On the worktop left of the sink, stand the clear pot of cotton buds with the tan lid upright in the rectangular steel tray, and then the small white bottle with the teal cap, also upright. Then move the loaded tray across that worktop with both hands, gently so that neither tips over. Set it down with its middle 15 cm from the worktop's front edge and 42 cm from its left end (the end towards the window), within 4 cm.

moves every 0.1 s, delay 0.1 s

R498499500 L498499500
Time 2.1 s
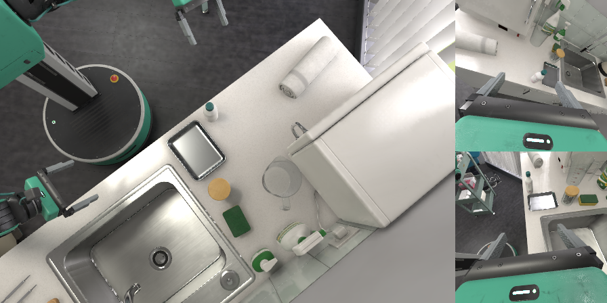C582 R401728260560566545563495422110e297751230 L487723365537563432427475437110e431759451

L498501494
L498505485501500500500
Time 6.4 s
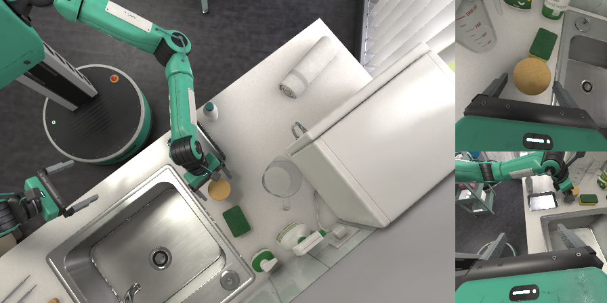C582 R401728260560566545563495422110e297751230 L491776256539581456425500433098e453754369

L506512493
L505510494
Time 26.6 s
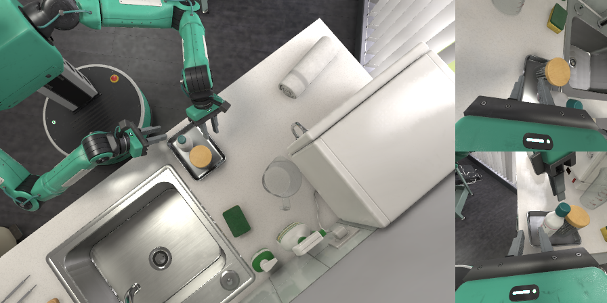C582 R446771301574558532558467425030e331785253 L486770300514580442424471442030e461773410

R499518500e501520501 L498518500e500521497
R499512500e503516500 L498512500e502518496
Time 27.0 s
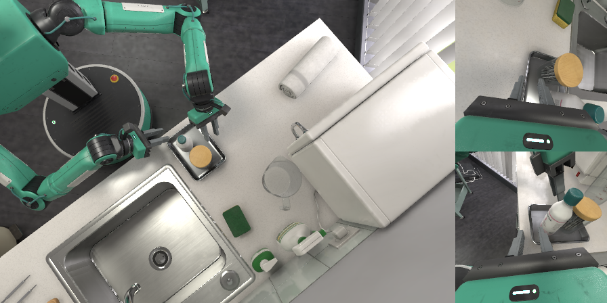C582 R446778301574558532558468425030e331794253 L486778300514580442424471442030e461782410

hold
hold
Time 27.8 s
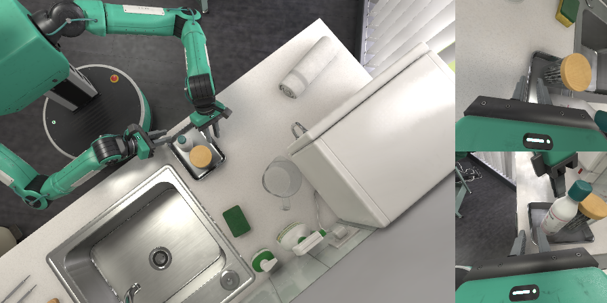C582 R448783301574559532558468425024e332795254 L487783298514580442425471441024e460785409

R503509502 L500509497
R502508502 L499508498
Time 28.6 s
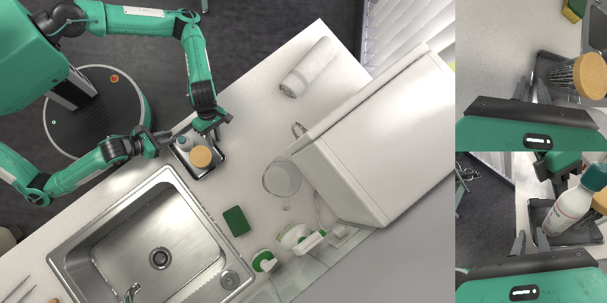C582 R451789302575558532558467425024e332798256 L488789297514580442425471441024e459787408

hold
hold
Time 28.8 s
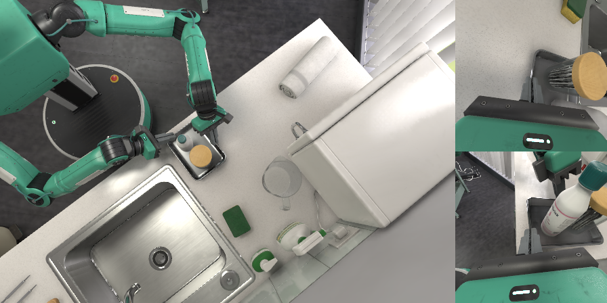C582 R451789302575558532558467425002e332798256 L488789297514580442425471441002e459787409

hold
L499499500
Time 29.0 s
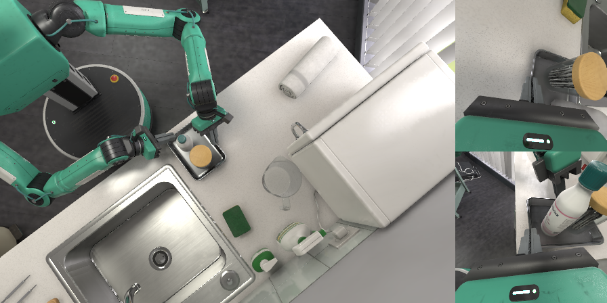C582 R451789302575558533558468425002e332798256 L488789297514580442425471441002e459787409

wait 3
R498494501 L499494500
R498489501 L499489501
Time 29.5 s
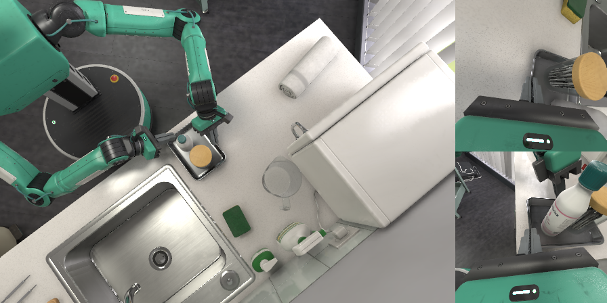C582 R451789302575558533558468425002e332798256 L488789297514580442425470441002e459787409

R498485501 L499484501
R497484500 L499484501
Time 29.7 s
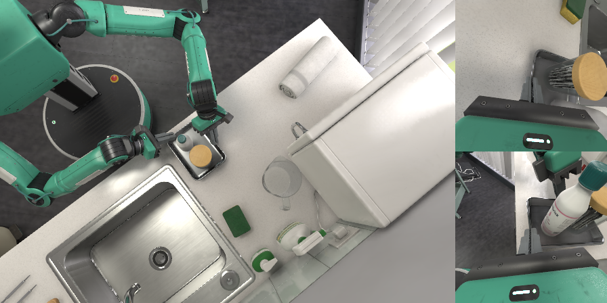C582 R451787302575558533558468425002e333797256 L488788297513580442424471441002e460786408

R497486500 L499485500
R498489500 L499488500
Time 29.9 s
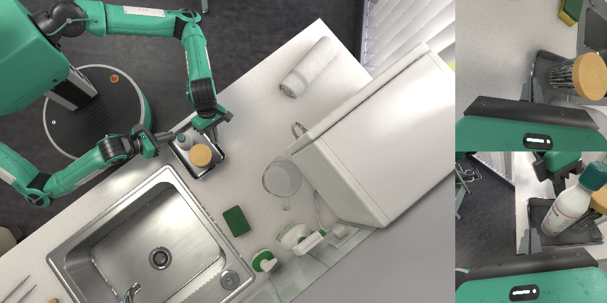C582 R451784302575558533558468425002e334795255 L488784297514580442424471441002e460785407

R498493500
L499496500
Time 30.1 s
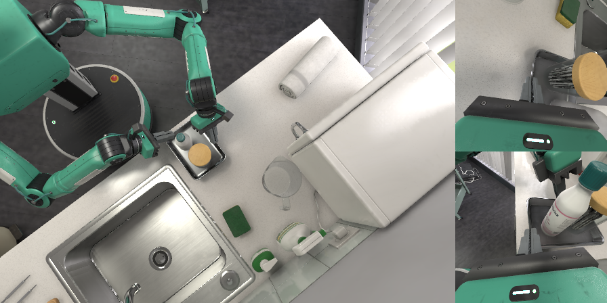C582 R451782302575558533558468425002e334794255 L488782297514580442424471441002e461784407

hold
hold
R503498504499499500500 L505498506500498500500
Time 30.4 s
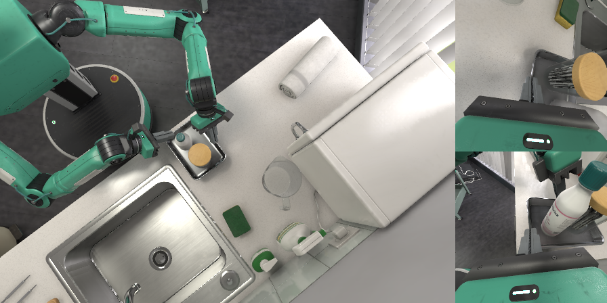C582 R451782302575558533558468425002e334794255 L488782297514580442424471441002e461784406

R510498509499498500500 L511498512500497500500
R516498514499497500500 L518498518500496500500
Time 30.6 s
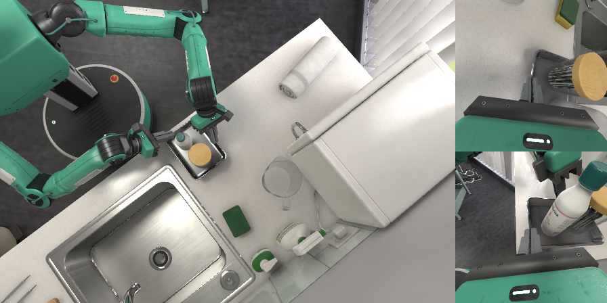C582 R452782302575558533558468425002e335793255 L488782297514580442425471441002e461784407

R519498516499496500500e518493516 L521498521500496500500
R521498518500496499500 L523498523500495500500
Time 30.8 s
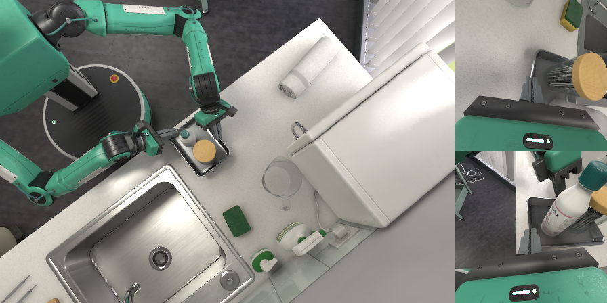C582 R456782305574558535560468427002e338792257 L492782301515580442426470439002e461783410

R522498518499496499500 L524498524500495499500
R523498518499495499500 L524498524500495499500
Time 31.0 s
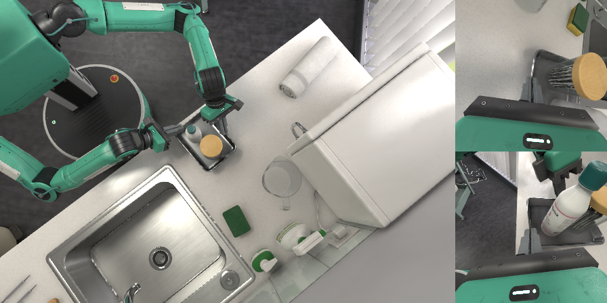C582 R461782309573558537562468428002e342791261 L497782306517580443428470437002e460782414

R523498519499495500500e520480515 L524498524501495500500
R522498519499496500500e519476512 L524498523501495500500
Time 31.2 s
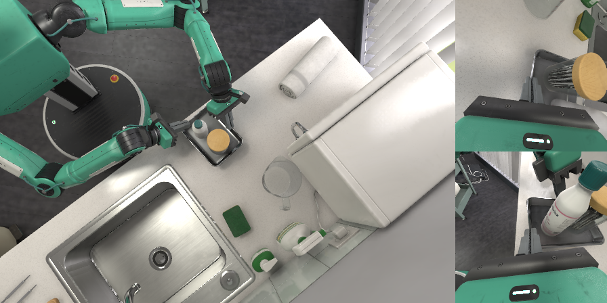C582 R466782312571558540565468431002e346788265 L503782311519580443430470435002e460780418

R522498519499496500500e519471511 L523498523500495500500
R522499519499495500500e518472514 L523498524500495499500
